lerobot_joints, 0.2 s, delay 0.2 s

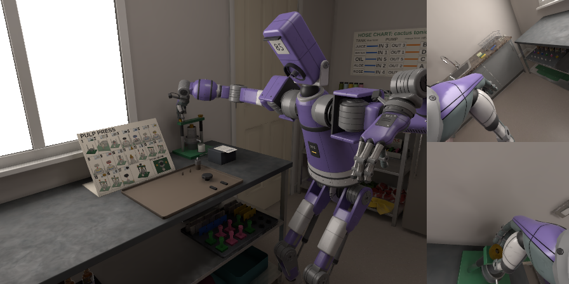R joints 66 90 -32 63 49 -88 74, 321 -771 221, -1 -1 -100, -24 -97 2, 28, tips 6 23 123, 24 68 125, 6 65 124, -10 43 56. L joints 114 113 -60 122 96 -78 16, 329 452 321, 0 0 -100, -100 -9 0, 96, tips 15 12 123, 21 -106 124, 4 -106 125, -13 -107 122. Torso joints 431. Base. Camera 980 881 611, -45 -85 -29, -88 47 -3
{"right_j1.pos": 66.3, "right_j2.pos": 90.0, "right_j3.pos": -31.9, "right_j4.pos": 62.6, "right_j5.pos": 49.4, "right_j6.pos": -87.7, "right_j7.pos": 74.2, "right_grip.pos": 29, "right_thumb_x.pos": 6.0, "right_thumb_y.pos": 23.2, "right_thumb_z.pos": 122.8, "right_index_x.pos": 23.7, "right_index_y.pos": 68.2, "right_index_z.pos": 125.2, "right_middle_x.pos": 5.6, "right_middle_y.pos": 64.6, "right_middle_z.pos": 123.6, "right_ring_x.pos": -9.8, "right_ring_y.pos": 43.2, "right_ring_z.pos": 56.1, "left_j1.pos": 114.4, "left_j2.pos": 113.4, "left_j3.pos": -59.6, "left_j4.pos": 122.4, "left_j5.pos": 96.4, "left_j6.pos": -78.4, "left_j7.pos": 16.5, "left_grip.pos": 100, "left_thumb_x.pos": 15.1, "left_thumb_y.pos": 12.0, "left_thumb_z.pos": 123.1, "left_index_x.pos": 21.1, "left_index_y.pos": -105.7, "left_index_z.pos": 124.2, "left_middle_x.pos": 4.0, "left_middle_y.pos": -106.2, "left_middle_z.pos": 125.3, "left_ring_x.pos": -12.5, "left_ring_y.pos": -106.9, "left_ring_z.pos": 121.5, "t1.pos": 431.2, "forward.pos": 0.0, "left.pos": 0.0, "turn_left.pos": 0.0}

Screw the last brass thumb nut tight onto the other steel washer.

{"right_j1.pos": 64.0, "right_j2.pos": 103.1, "right_j3.pos": -46.1, "right_j4.pos": 69.6, "right_j5.pos": 71.6, "right_j6.pos": -64.0, "right_j7.pos": 57.7, "right_grip.pos": 35, "right_thumb_x.pos": 15.6, "right_thumb_y.pos": 22.8, "right_thumb_z.pos": 124.5, "right_index_x.pos": 23.7, "right_index_y.pos": 70.5, "right_index_z.pos": 125.2, "right_middle_x.pos": 6.7, "right_middle_y.pos": 71.0, "right_middle_z.pos": 125.2, "right_ring_x.pos": -9.8, "right_ring_y.pos": 39.8, "right_ring_z.pos": 65.9, "left_j1.pos": 114.4, "left_j2.pos": 113.3, "left_j3.pos": -59.3, "left_j4.pos": 122.3, "left_j5.pos": 96.4, "left_j6.pos": -78.6, "left_j7.pos": 16.6, "left_grip.pos": 100, "left_thumb_x.pos": 15.1, "left_thumb_y.pos": 12.0, "left_thumb_z.pos": 123.1, "left_index_x.pos": 21.1, "left_index_y.pos": -105.7, "left_index_z.pos": 124.2, "left_middle_x.pos": 4.0, "left_middle_y.pos": -106.2, "left_middle_z.pos": 125.3, "left_ring_x.pos": -12.5, "left_ring_y.pos": -106.9, "left_ring_z.pos": 121.5, "t1.pos": 430.4, "forward.pos": -0.1, "left.pos": 0.0, "turn_left.pos": 0.0}
